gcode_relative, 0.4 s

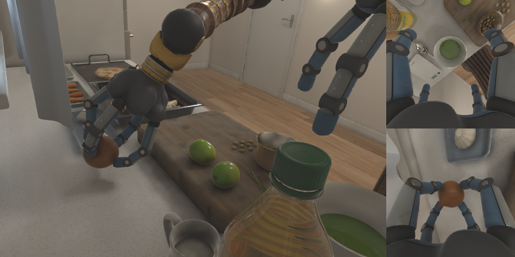R 940 -351 65, 54 -15 -83, -46 77 -44, 63, tips 0 -40 179, 43 0 179, 0 43 179, -40 0 178. L 683 12 254, 0 0 -100, 0 -100 0, 195, tips 0 110 179, 110 0 179, 0 -110 179, -110 0 179. Camera 1066 164 371, -50 -74 -45, -85 53 7

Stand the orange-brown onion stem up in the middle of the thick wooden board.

T1 G91 G1 X-48.1 Y14.9 Z40.5 A0.1 B-0.1 C15.5 S48.0
T2 G91 G1 X-0.5 Y-0.2 Z0.3
